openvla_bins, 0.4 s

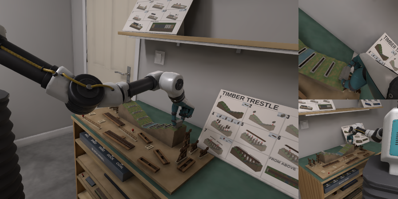R 133 100 801, -8 94 32, 72 -16 67, 26, tips 15 18 124, 15 73 126, 7 45 63, -10 43 56, -22 42 51. Base. Camera 462, 9 -94 -32

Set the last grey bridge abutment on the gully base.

128 127 128 128 127 128 29 128 128 128 128 128 128 128 128 128 128 128 128 128 128 128 128 128 128
